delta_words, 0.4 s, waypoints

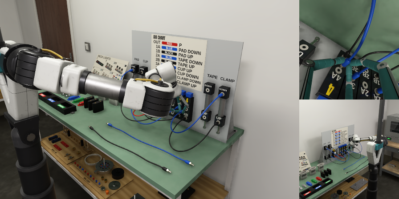R 173 527 1106, 31 87 38, -77 0 63, 8, tips 0 -17 199, 4 5 198, -6 3 198. Base. Camera 668, 1 38 92, 100 -1 0

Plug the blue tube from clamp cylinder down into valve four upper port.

R right 5 away 6 ccw 2 close 1t501523492i493483493m505486496 B500500500
